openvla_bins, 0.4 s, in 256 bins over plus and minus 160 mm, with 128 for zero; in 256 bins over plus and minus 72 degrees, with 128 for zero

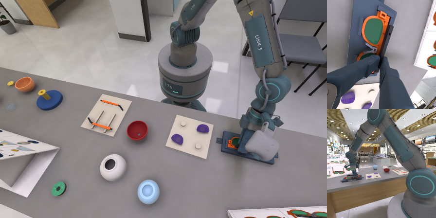R 297 147 605, -8 83 55, -29 51 -81, 7. Base. Camera 644, -5 -55 -83

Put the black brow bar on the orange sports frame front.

127 130 132 128 128 128 20 128 128 128
